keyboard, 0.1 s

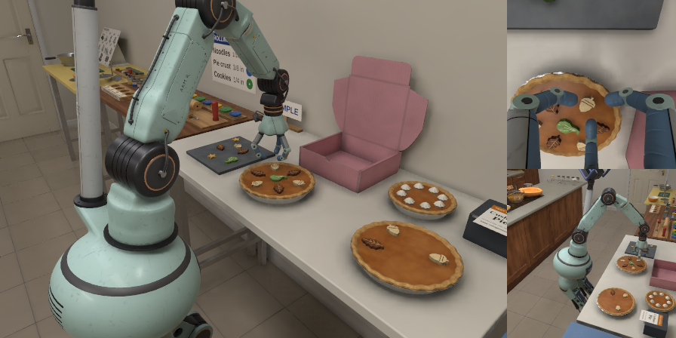R 61 501 1085, 2 100 0, 99 -2 13, 43, tips 0 -30 133, 26 14 132, -26 15 133. Base. Camera 564, 0 45 89, 100 1 0

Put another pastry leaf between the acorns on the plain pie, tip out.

> a16 w23 q1
